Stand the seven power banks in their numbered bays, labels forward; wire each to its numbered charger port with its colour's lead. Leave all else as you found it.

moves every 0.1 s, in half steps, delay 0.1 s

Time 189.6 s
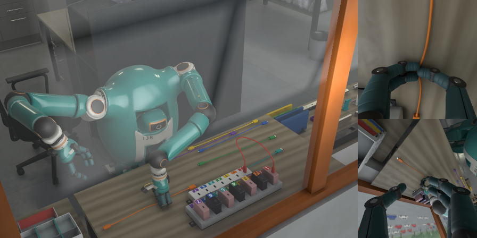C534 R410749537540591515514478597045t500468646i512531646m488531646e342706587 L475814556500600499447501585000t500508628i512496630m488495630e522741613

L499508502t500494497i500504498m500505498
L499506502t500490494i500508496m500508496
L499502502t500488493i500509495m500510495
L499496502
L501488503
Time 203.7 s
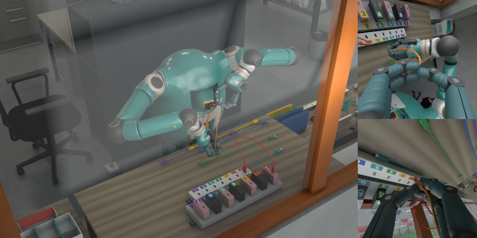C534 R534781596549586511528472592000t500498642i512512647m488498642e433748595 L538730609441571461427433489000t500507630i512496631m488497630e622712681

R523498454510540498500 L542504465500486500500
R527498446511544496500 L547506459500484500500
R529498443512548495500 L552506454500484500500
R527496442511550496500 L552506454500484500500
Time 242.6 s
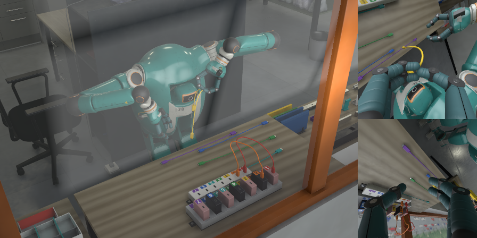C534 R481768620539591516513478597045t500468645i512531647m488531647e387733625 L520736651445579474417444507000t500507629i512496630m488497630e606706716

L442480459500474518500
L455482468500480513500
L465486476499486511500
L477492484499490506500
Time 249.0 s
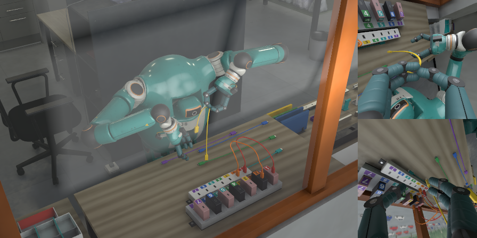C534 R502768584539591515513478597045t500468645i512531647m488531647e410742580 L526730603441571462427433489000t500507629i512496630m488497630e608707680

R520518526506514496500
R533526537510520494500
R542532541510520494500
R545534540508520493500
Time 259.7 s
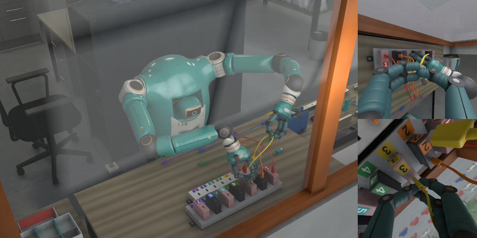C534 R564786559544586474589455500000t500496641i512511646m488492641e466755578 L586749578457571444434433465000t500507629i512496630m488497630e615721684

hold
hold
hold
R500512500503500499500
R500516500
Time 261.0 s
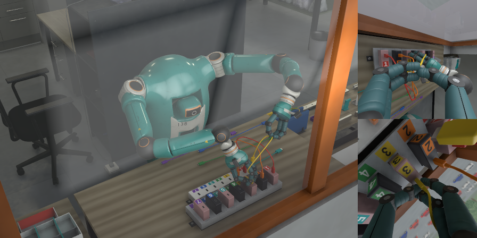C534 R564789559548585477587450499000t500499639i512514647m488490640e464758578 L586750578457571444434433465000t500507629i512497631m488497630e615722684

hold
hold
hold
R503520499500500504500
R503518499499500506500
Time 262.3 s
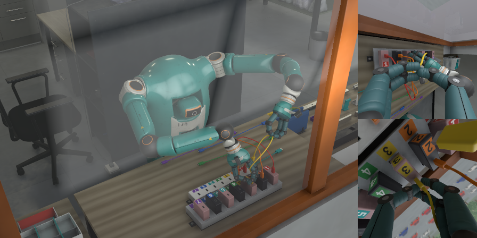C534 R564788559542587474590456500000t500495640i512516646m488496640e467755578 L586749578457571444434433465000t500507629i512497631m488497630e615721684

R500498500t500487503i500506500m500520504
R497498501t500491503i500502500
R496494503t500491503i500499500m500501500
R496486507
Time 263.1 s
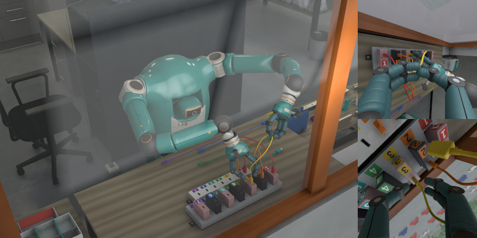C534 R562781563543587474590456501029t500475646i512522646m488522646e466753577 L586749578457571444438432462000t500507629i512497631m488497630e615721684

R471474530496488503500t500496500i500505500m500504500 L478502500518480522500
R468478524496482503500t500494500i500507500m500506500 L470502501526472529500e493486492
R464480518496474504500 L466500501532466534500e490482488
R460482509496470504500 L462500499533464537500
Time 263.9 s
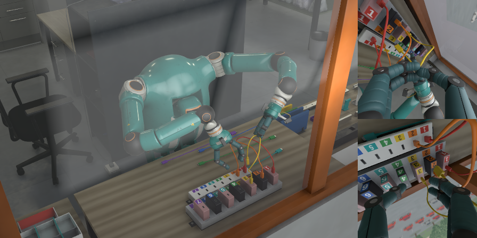C534 R547772570546587484584462538045t500468645i512531647m488530646e452748574 L572749578446569451500442418000t500507629i512497631m488497630e612718680

R460484495493464505500 L462502501535462542500
R460484495493464505500 L462500501535462542500
R460484495493464505500 L462502501536460540500
R458484494493464505500 L462500501534460539500
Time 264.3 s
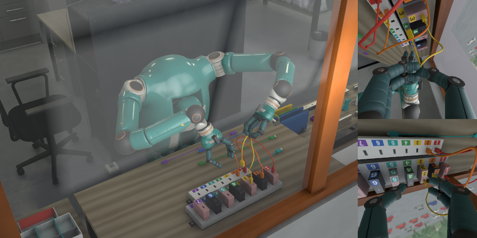C534 R538768569546588492572468562045t500468645i512531647m488530646e443746573 L563749579439564452539472412000t500507629i512497631m488498630e612717679

R460486495493466505500 L463502502534462539500e498486504
R464486495493468505500 L465500503533466537500
R466486496493470505500 L468500502529468535500
R473488495494474504500 L473502500524472528500
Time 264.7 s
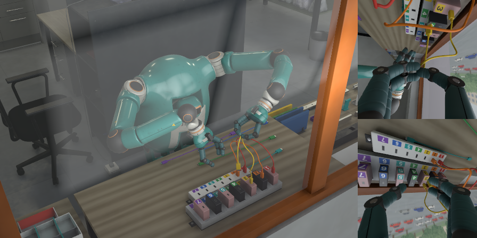C534 R529764568544590499554474580045t500468645i512531647m488530646e436744573 L554748579436558450566508425000t500507629i512497631m488498630e611714680

R479492496496480503500 L479500501519480521500
R486494497499488502500 L487500500512488515500
R491498500499492502500 L493500501508492511500
hold
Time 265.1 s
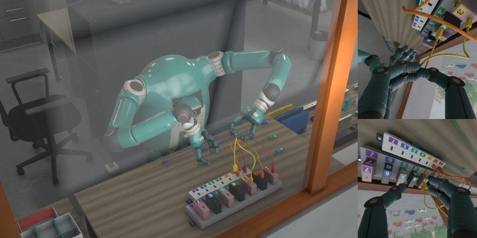C534 R525763568543590502543477587045t500468645i512531647m488530646e433743573 L550749579434554448573528437000t500507629i512497631m488498630e611713680

L500500500
R500500500
hold
hold
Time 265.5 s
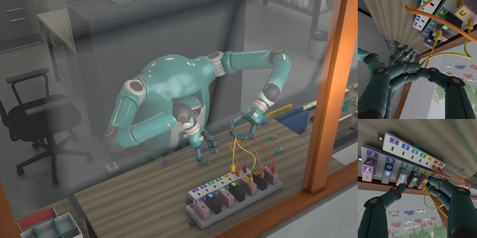C534 R525763568543590502543478588045t500468645i512531647m488530646e433743573 L550748579434554448573529438000t500507629i512497631m488498630e611713680

hold
hold
hold
hold
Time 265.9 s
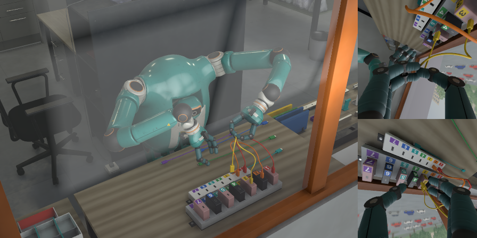C534 R525763568543590502543478588045t500468645i512531647m488530646e433743573 L550749579434554448573529438000t500507629i512497631m488498630e611713680

hold
hold
R505504498498498499500
R513508497497492496500
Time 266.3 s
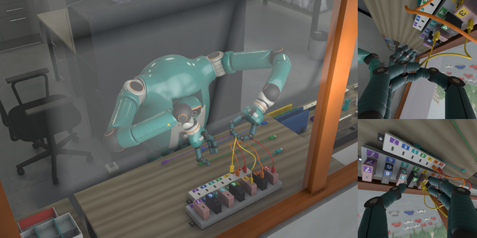C534 R525763568543590502542478588045t500468645i512531647m488530646e433743573 L550749579434554448573529438000t500507629i512497631m488498630e611713680

R524516497498486495500 L500500500500498500500
R535522493496480494500
R542528492495476493500 L500500500500500500500
R548532493493476492500
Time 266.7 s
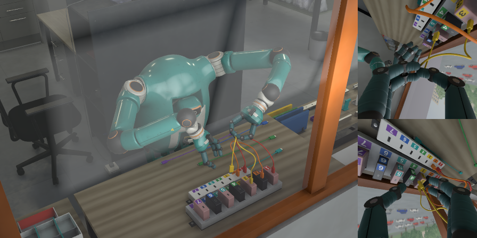C534 R531766567546589506530478593045t500468645i512531647m488530646e436745573 L550749579435554447573529438000t500507629i512497631m488498630e611712681

R548532497495482493500
R546530503497490496500
R542526506
R537522507498498499500
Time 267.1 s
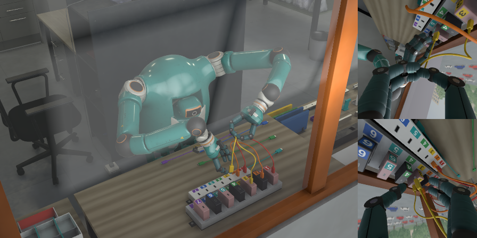C534 R541773567548587509518480596045t500468645i512531647m488530646e444750573 L550749579434554448573529438000t500507629i512497631m488498630e611712680

R526516506
R513508505
R504504500
hold
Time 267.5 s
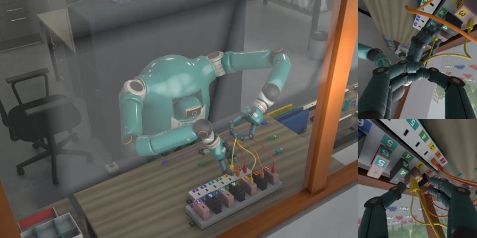C534 R546776568548587509518481597045t500468645i512531647m488530646e449752574 L550749579434554448573529438000t500507629i512497631m488498630e611712680

R500500500
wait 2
R498500499501502503500t500508500i500492500m500492500
R498498499500502504500t500512500i500488500m500488500
R498498499497502505500t500511500i500488500
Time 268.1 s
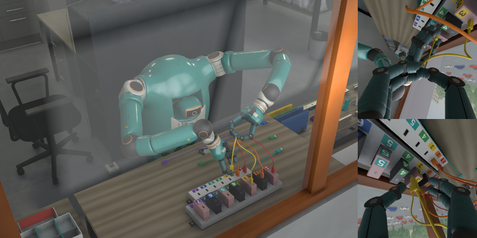C534 R546776568548587508519481596043t500470645i512530647m488529646e449751574 L550749579434554448573529438000t500507629i512497631m488498630e611712680

R498498499497502505500t500510497i500492498m500493498
R498498499t500502500i500497500m500498500
Rt500509497i500493498m500494498
Rt500518492i500485495m500486495
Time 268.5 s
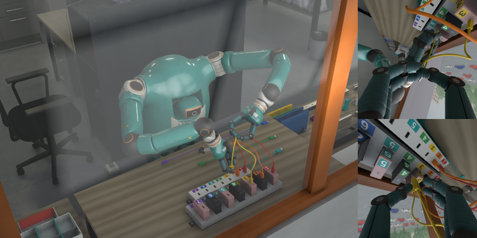C534 R546776567545589507520482596019t500482644i512519646m488519645e450750574 L550749579434554448573529438000t500507629i512497631m488498630e611712680

Rt500502501i500497501m500497501
Rt500498503i500500502m500500502 Lt500488491
Rt500491504i500505502m500502503
Rm500498501
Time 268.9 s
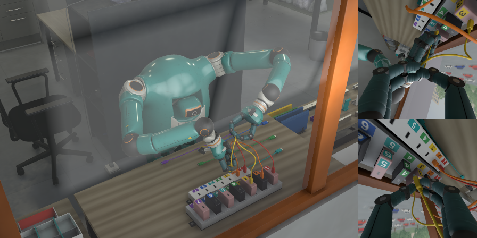C534 R546776567545589507520482596008t500488644i512513646m488513645e450750574 L550749579434554448573529438000t500507629i512497631m488498630e611712680

Rm500496501
Rm500496500
Ri500501500m500495500
Rm500495500
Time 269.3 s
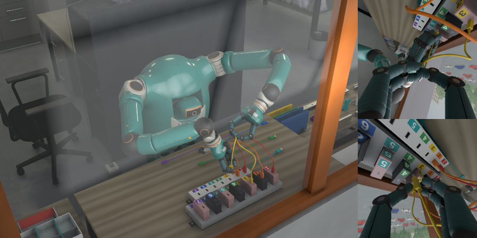C534 R546776567545589507520482596014t500482645i512517647m488511647e450750574 L550749579434554448573529438000t500507629i512497631m488498630e611712680

Rm500495500
Rt500509497i500493498m500494497
Rt500524488i500480492m500483490
Rt500503500i500496500m500499500
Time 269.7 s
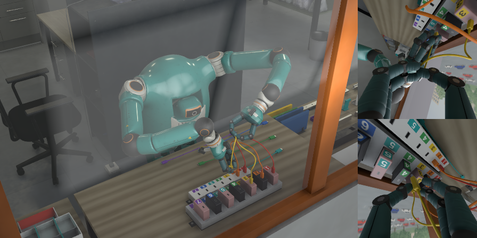C534 R546776567545589507520482596010t500484645i512516646m488505646e450750574 L550749579434554448573529438000t500507629i512497631m488498630e611712680

Ri500502501m500503502
Rt500510496i500489496m500493497
Rt500526484i500478489m500480488
Rt500533476i500472484m500474482
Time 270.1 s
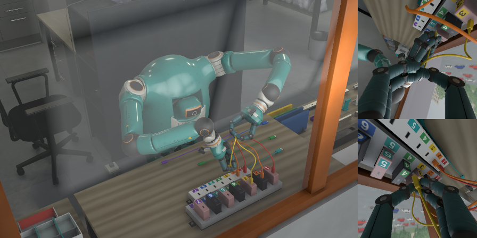C534 R546776567545589507520482596000t500490643i512511645m488501645e450750574 L550749579434554448573529438000t500507629i512497631m488498630e611712680

Rt500530479i500472484m500477485
Rt500529479
hold
hold
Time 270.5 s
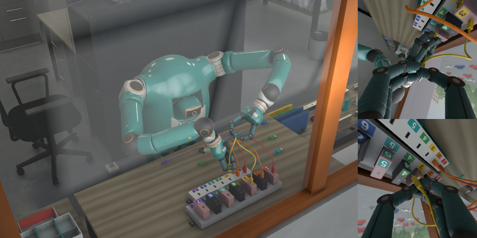C534 R546776567545589507520482596000t500494641i512511645m488495642e450750574 L550749579434554448573529438000t500507629i512497631m488498630e611712680

Lt500490493i500508495m500507495
Lt500502497i500496498m500495498
Lt500515500i500482500m500481500
Lt500520502i500478501m500477501
Lt500518503i500480501
Li500490500
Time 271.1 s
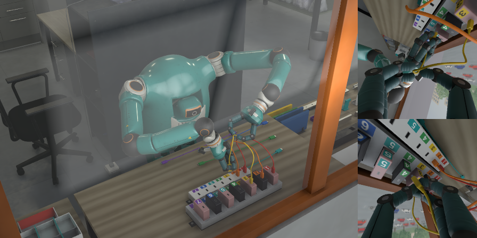C534 R546776567545589507520482596000t500495641i512511645m488494641e450750574 L550749579434554448573529438017t500518629i512484630m488484630e611712680

Li500496500
Lt500501500
Lt500500499
hold
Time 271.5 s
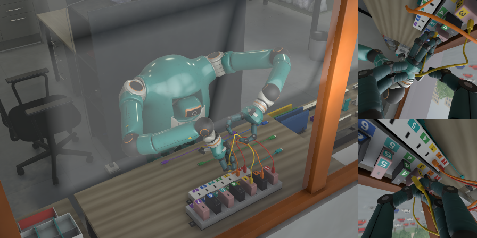C534 R546776567545589507520482596000t500495641i512511645m488494641e450750574 L550749579434554448573529438036t500528630i512474631m488474631e611712680

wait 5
L502498501
R497502501502504501500 L506494505
R492502503502508501500 L514488512
R481504506504518497500 L523480521
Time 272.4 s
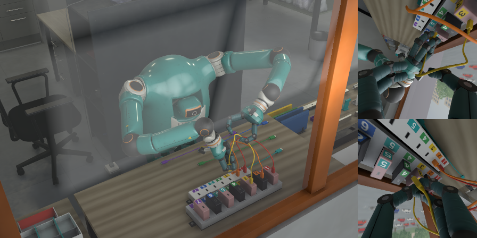C534 R545776567545589507522482596000t500495641i512511645m488493641e449750574 L551748580434554448573529438036t500527630i512474631m488474631e612712682

R469506509507530495500 L533472528501502498500
R458508512510540494500e444508501 L533470532498508495500
R454510515512546495500 L528474532496518491500
R454514515513550496500 L520484532495528484500
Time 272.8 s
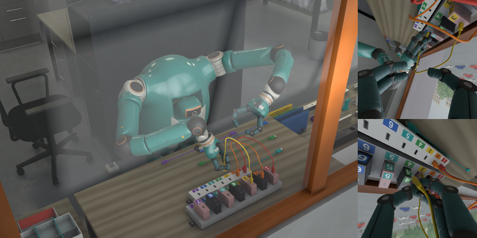C534 R539777569548588501540477589000t500495641i512511645m488493641e441752574 L557743585434555449572527436036t500528630i512474631m488474631e613711687

R460518513514550494500 L510492530492540476500
R470522512513550493500 L503494530490548470500
R483530507513550493500 L498496530489552468500
R500536504513550493500 L496498530489552468500
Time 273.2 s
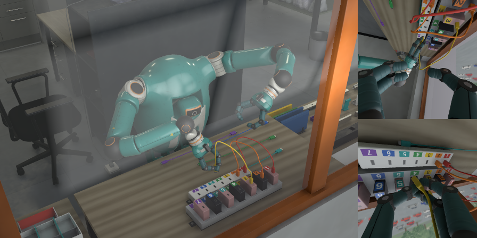C534 R531781572551586490569467565000t500495641i512511645m488493641e430755575 L560740593432564465554512417036t500528630i512474631m488474631e613710686

R510542503514550494500 L496500530488552470500
R516542504512548495500 L498500530488552470500
R520538505512544495500 L496498530489552468500e479476480
R525532513509536496500 L496498530491548469500e479474483
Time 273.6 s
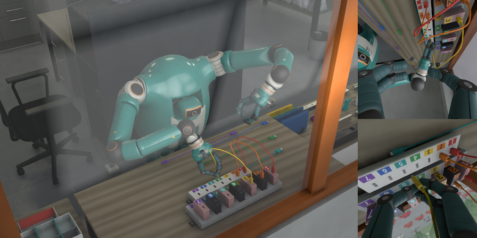C534 R532790573549585479585459532000t500495641i512511645m488493641e432762577 L559740600439578485518495402036t500528630i512474631m488474631e609708681

R537524521506526496500 L495498527491544473500e484482487
R545516527504514497500 L498500521493534479500e488486492
R548508529 L500498513496522487500
R538508526 L499502506499512493500
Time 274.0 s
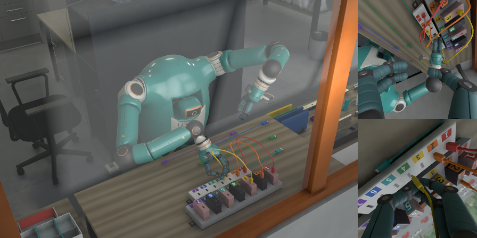C534 R540795576547584473588455512000t500495641i512511645m488493641e442767578 L559740606453588497484487402036t500528630i512474631m488474631e606703678

R528502516
R513502509500500500500
L500500500
hold
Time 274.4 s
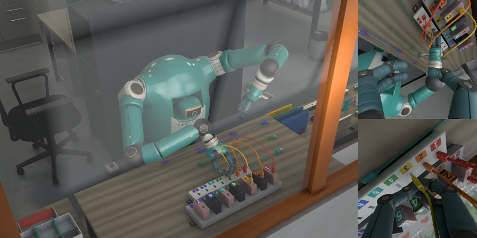C534 R546796581546585473589455511000t500495641i512511645m488493641e449769579 L559740607456590499478488403036t500528630i512474631m488474631e605703677

R500500500
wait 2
R501502498500504500500
R501504498501506503500
R501508498501506503500
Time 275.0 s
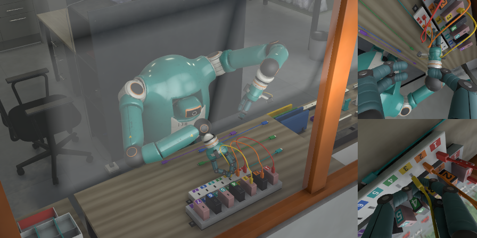C534 R546796580546584473589455510000t500495641i512511645m488493641e450769579 L559740607456590499478488403036t500528630i512474631m488474631e605703677

R501508498501506503500
R500510500
R500508500
R500508500
